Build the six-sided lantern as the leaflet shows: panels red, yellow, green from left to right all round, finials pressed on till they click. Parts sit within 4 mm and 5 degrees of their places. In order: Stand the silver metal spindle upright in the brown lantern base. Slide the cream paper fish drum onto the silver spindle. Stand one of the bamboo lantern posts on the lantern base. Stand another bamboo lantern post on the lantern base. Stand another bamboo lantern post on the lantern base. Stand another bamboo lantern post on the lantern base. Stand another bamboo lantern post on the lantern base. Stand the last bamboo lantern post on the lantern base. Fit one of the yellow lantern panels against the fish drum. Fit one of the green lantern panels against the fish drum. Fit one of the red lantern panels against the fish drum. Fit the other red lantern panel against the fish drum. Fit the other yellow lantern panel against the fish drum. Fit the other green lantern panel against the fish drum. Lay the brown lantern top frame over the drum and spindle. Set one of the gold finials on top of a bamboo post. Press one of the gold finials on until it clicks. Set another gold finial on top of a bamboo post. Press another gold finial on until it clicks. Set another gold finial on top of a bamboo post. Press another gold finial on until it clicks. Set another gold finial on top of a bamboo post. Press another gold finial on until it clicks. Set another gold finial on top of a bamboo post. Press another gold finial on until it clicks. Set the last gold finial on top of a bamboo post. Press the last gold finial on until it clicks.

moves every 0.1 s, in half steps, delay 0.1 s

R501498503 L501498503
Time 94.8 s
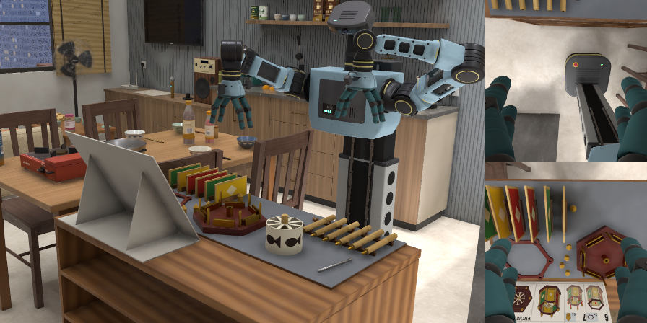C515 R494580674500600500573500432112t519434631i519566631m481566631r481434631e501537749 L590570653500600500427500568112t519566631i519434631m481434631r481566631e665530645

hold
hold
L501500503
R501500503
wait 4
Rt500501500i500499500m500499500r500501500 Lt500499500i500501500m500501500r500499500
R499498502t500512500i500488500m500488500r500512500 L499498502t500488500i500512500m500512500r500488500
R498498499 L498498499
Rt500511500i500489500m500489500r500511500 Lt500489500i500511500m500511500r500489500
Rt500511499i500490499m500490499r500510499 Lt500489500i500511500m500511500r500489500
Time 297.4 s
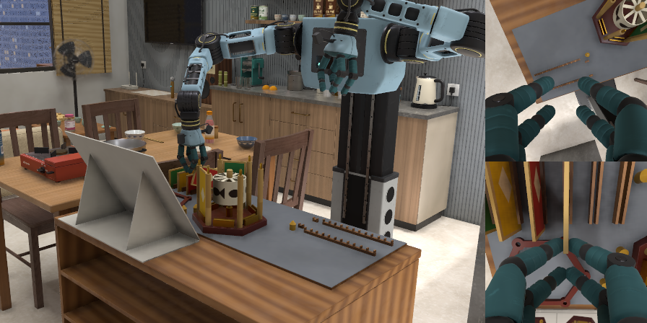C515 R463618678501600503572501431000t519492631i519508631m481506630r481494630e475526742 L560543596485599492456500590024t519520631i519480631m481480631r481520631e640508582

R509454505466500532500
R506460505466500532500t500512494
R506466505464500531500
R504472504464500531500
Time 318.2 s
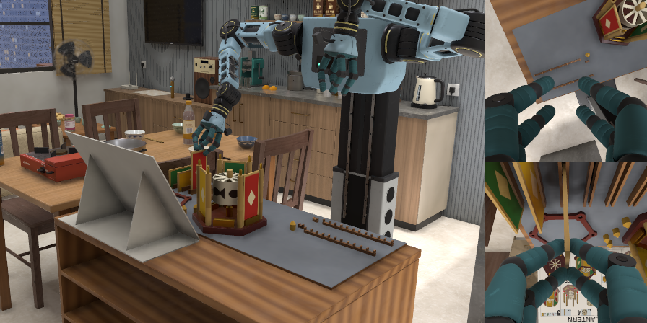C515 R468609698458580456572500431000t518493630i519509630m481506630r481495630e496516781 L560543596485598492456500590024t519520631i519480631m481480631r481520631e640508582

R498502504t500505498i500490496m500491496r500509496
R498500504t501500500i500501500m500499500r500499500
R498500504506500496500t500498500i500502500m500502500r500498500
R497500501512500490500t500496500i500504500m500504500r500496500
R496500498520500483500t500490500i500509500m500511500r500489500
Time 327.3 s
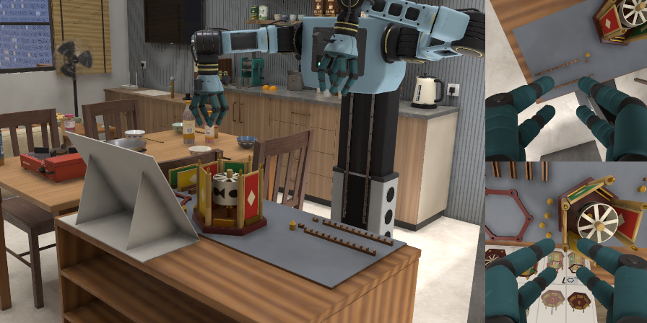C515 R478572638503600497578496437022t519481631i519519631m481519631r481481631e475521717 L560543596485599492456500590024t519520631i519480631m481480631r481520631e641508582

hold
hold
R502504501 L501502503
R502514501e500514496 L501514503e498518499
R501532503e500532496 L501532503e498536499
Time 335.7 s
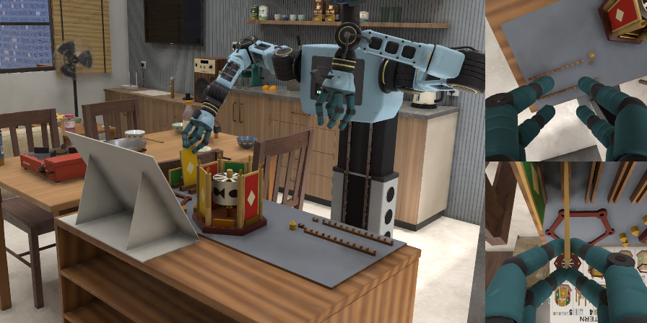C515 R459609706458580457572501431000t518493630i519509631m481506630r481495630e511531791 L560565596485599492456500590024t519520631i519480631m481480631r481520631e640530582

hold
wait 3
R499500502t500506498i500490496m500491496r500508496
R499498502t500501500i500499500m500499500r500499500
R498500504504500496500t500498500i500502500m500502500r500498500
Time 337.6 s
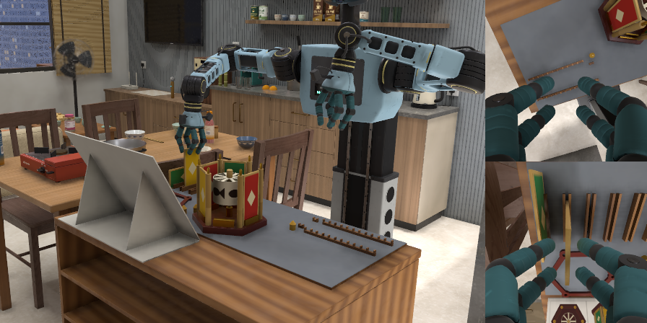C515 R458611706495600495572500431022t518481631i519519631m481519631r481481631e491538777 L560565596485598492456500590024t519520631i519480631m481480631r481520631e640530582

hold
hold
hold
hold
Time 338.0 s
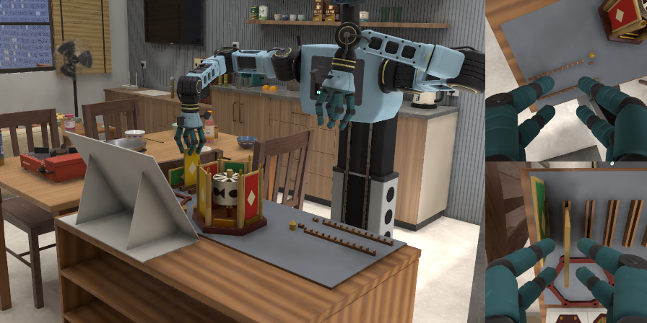C515 R458611706499600500572501431022t518481631i519519631m481519631r481481631e489539774 L560565596485598492456500590024t519520631i519480631m481480631r481520631e640530582

R507500504500502500500t500504500i500495500m500496500r500504500
R512502508501504498500
R512502508t500504500i500495500m500496500
R508500506t500504500i500495500m500496500r500504500
R505498503500502500500t500504500i500495500m500496500
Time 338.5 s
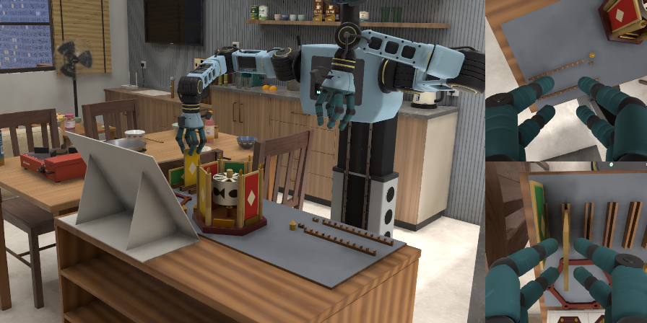C515 R460612707500600500571500430014t518485631i519515631m481516631r481484631e489539775 L560565596485599492456500590024t519520631i519480631m481480631r481520631e640530582

Rt500504500i500495500m500496500r500504500
Rt500504500i500495500m500496500r500504500
R502496501t500504500i500495500m500496500
R502480501t500504501i500495500m500496501r500504501
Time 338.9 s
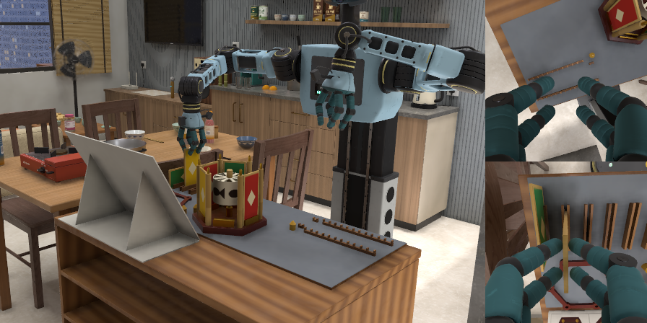C515 R460612707500600501571500429004t518490631i519510631m481511631r481488631e490539775 L560565596485599492456500590024t519520631i519480631m481480631r481520631e640530582

R503462499t500499500i500500499m500496500
R511454492498496499500i500500499m500501500r500504500
R525454481498492499500t500507497i500489495m500492496r500508496
R549462457497484496500t500517493i500476488m500478488r500521488
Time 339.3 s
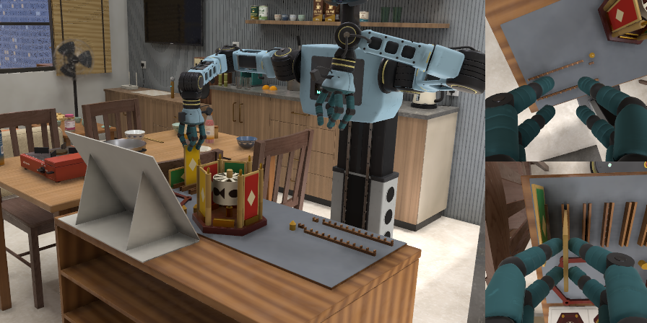C515 R460607707500600500571500430004t518490631i519509631m481509632r481491632e490538776 L560565596485599492456500590024t519520631i519480631m481480631r481520631e640530582

R571472435496476496500t500524487i500466478m500466478r500531478
R590478420493468492500t500524485i500464474m500465475r500533476
R601478412493464492500m500466476
R606478410491464491500r500532477
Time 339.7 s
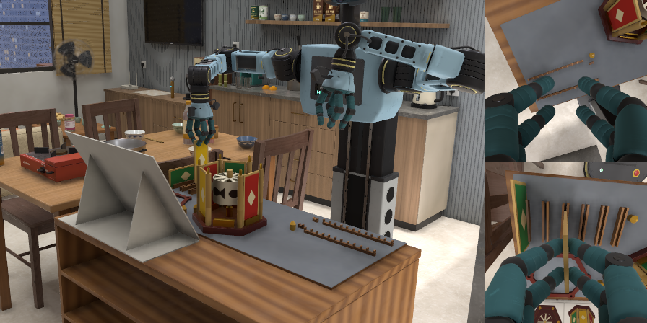C515 R470602697502600498579497439000t518493630i519507631m481508631r481493630e487540772 L560565596485599492456500590024t519520631i519480631m481480631r481520631e640530582

R606478410491464491500t500523486e458520425
R607478413491464491500
R607476413493464492500
R609476414491462491500
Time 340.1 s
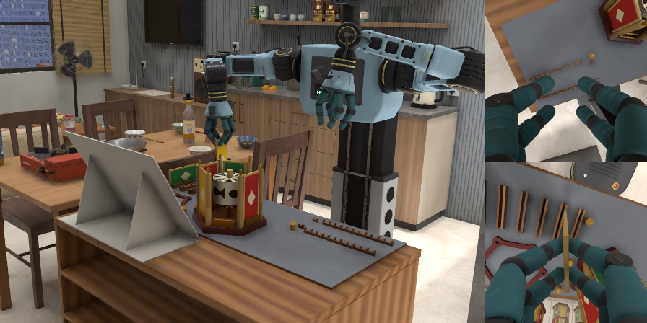C515 R487598682508600495590491457000t518493630i519507631m481507631r481493630e480544761 L560565596485599492456500590024t519520631i519480631m481480631r481520631e640530582

R609476414491462491500
R609476414491464491500
R609476414491464491500
R607478413493462492500e494514371
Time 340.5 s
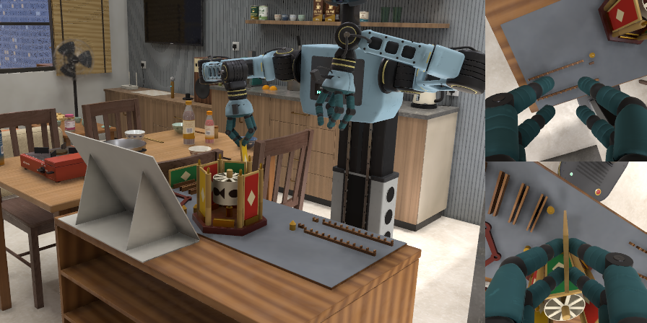C515 R506594667514599493596485478000t518493630i519507631m481507631r481493630e475547743 L560565596485599492456500590024t519520631i519480631m481480631r481520631e640530582

R603482411492458494500e506508364
R587494412496456500500e517506365
R568508415496456507500e525504376
R533524422499458515500
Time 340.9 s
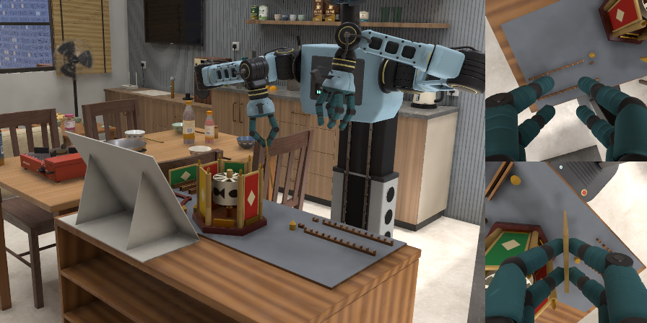C515 R522591651518598494598482502000t518493630i519507631m481507631r481493630e475549720 L560565596485599492456500590024t519520631i519480631m481480631r481520631e640530582

R504538430503460521500
R476542441503464526500
R458540450503470526500
R447528462502480519500
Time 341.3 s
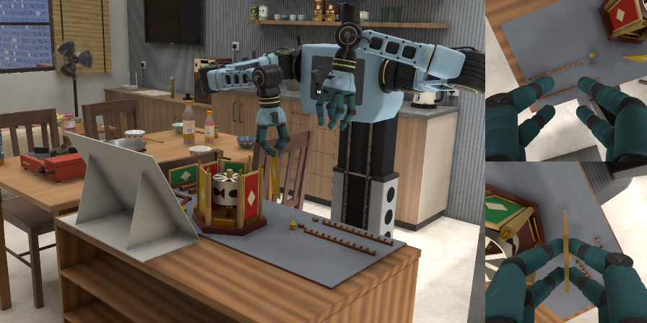C515 R525596639509600499596492525000t518493630i519507631m481507631r481493630e479550704 L560565596485599492456500590024t519520631i519480631m481480631r481520631e640530582

R449516472
R463508485499496506500
hold
hold
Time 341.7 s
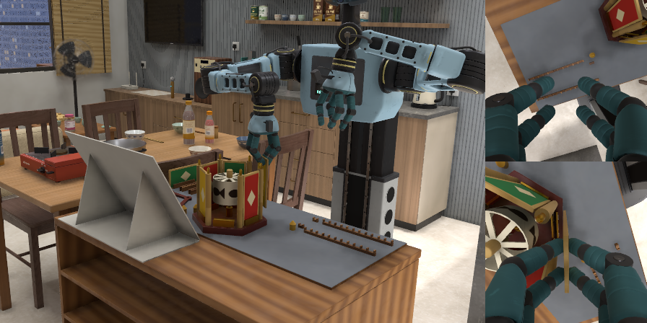C515 R517600633501600501594499534000t518493630i519507631m481507631r481493630e481549700 L560565596485598492456500590024t519520631i519480631m481480631r481520631e641530582

R497498501
R499498502
hold
hold
hold
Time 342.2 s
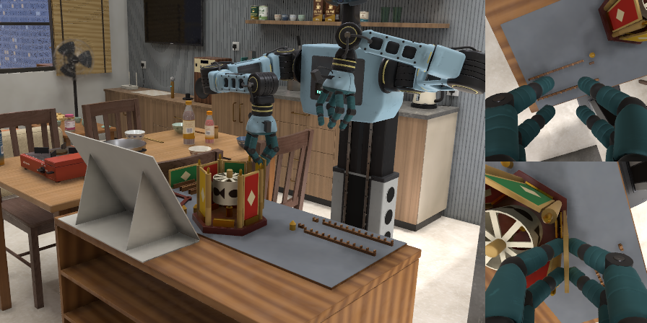C515 R516600633500600501594500534000t518493630i519507631m481507631r481493630e481549700 L560565596485599492456500590024t519520631i519480631m481480631r481520631e641530582

R498500504
hold
Ri500464473r500531478
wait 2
R500498504499500497500
R500496504498502495500
hold
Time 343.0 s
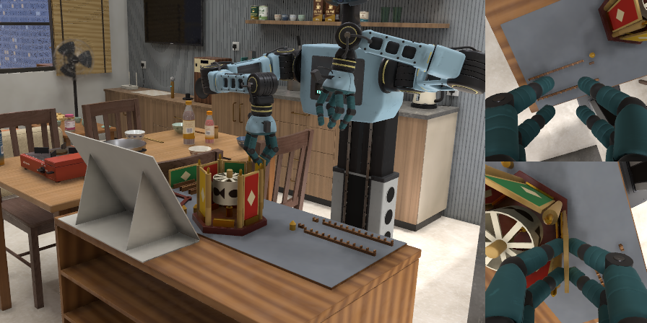C515 R516600633500600500594500534000t518493630i519507631m481507631r481493630e481549701 L560565596485598492456500590024t519520631i519480631m481480631r481520631e641530582

R500496504
R493498501501500498500
R486498497
R480500495
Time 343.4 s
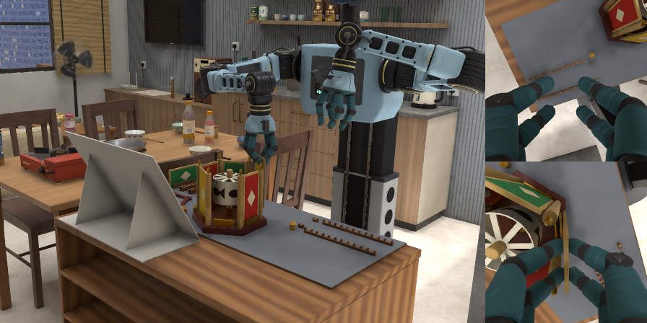C515 R516600633502600500594498533000t518493630i519507631m481507631r481493630e480549702 L560565596485598492456500590024t519520631i519480631m481480631r481520631e641530582

R480500495
R486498497
R493500501
R498504504
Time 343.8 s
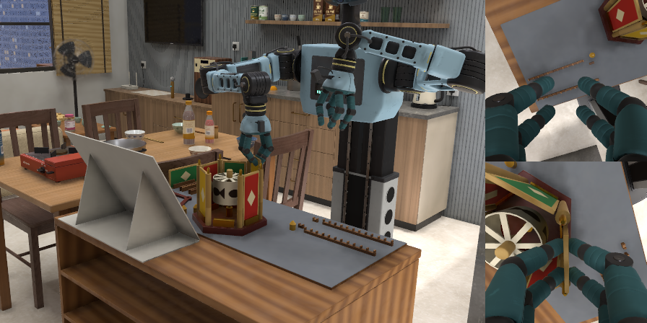C515 R512600632503600500594497533000t518493630i519507631m481507631r481493630e480549702 L560565596485598492456500590024t519520631i519480631m481480631r481520631e641530582

R501510503
R501516503
R501520503
R501524503
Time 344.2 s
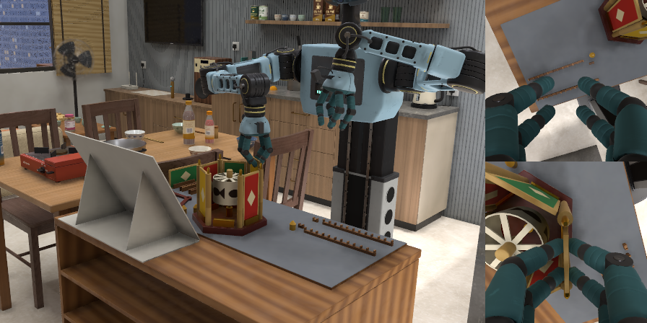C515 R512601632503600500594497533000t518493630i519507631m481507631r481493630e480550702 L560565596485598492456500590024t519520631i519480631m481480631r481520631e641530582

R499526502
R501520503
R501510503i500463472r500531479
hold
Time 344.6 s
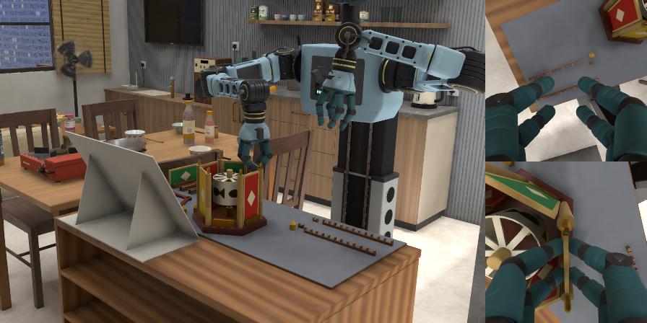C515 R512606632503600500594497533000t518493630i519507631m481507631r481493630e481552702 L560565596485598492456500590024t519520631i519480631m481480631r481520631e641530582

hold
R501502503t500518490i500471481m500474484r500524486
Rt500506497i500489495m500490496r500509496
R499502502t500499500i500501500m500501500r500499500
Rt500497500i500503500m500503500r500497500
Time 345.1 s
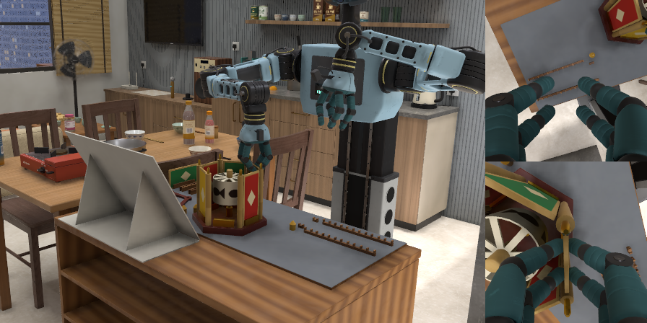C515 R512606632503600500594497533000t518492630i519507631m481508631r481492631e481552702 L560565596485598492456500590024t519520631i519480631m481480631r481520631e641530582

Rt500496500i500505500m500505500r500495500
R501498503t500490500i500511500m500510500r500490500
R501480503i500510500m500509500
R501458503t500494500i500507500m500506500r500494500
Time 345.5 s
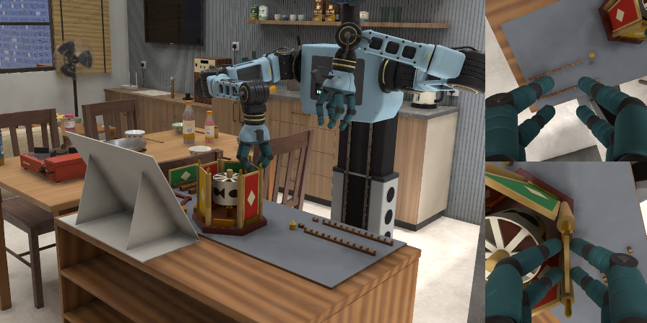C515 R512607632503600500594497533010t518487631i519513631m481513631r481487631e481552702 L560565596485598492456500590024t519520631i519480631m481480631r481520631e641530582

R501432507499502497500i500502500
R502414514498504495500e490460506
R501408534497512487500
R499410555497522479500
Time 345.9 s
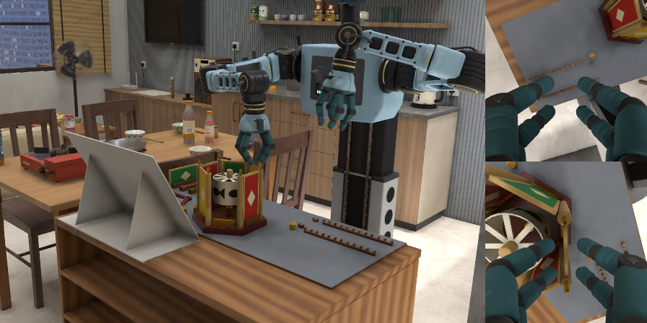C515 R512597632504600500595497532022t518481631i519519631m481519631r481481631e480548703 L560565596485598492456500590024t519520631i519480631m481480631r481520631e641530582

R489422575498530472500
R474436588499534470500
R454462595503538472500
R436486600507540477500
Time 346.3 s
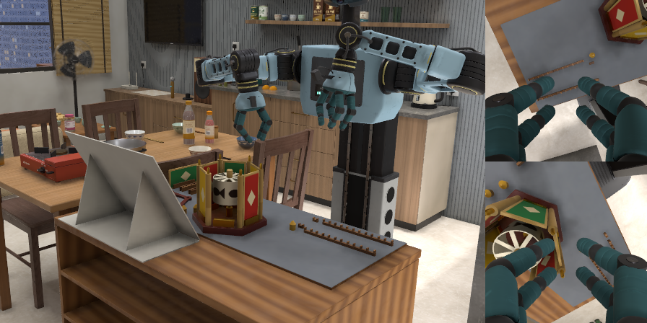C515 R511583643516599496597485518022t518481631i519519631m481519631r481481631e475545715 L560565596484598492456500590024t519520631i519480631m481480631r481520631e640530582

R420516596511540483500
R411540592515538488500
R407560585517534493500e508502594
R408570579518532496500
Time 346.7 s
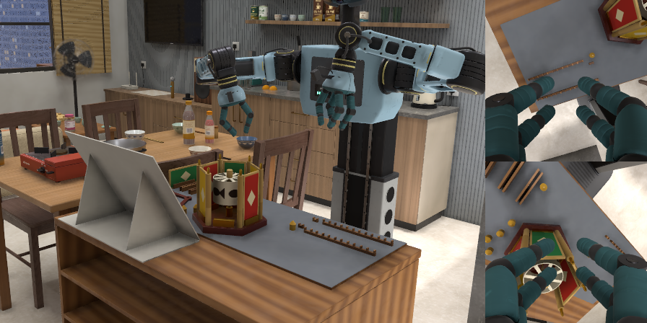C515 R499584659526596495596473495022t518481631i519519631m481519631r481481631e474546736 L560565596484598492456500590024t519520631i519480631m481480631r481520631e640531582

R408576575519530498500
R408576575518528500500
R408578575518528500500
R410578576518528500500
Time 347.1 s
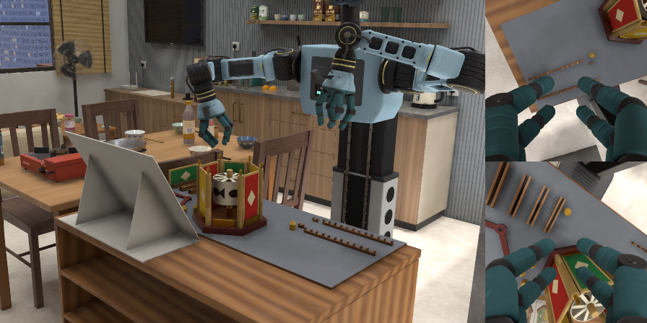C515 R483596671529596500593472475022t518481631i519519631m481519631r481481631e476547748 L560565596485598492456500590024t519520631i519480631m481480631r481520631e640530582

R410578576520528501500
R411576574520528501500
R409576573521528502500
R407576572523528503500
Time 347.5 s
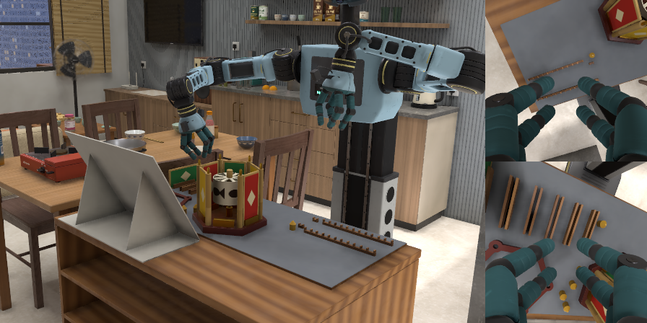C515 R468610684530595505587475457022t518481631i519519631m481519631r481481631e478549753 L560565596485598492456500590024t519520631i519480631m481480631r481520631e640530582

R405572568527528505500
R403568563530528506500
R408554552535526506500e489520434
R419540540537522507500
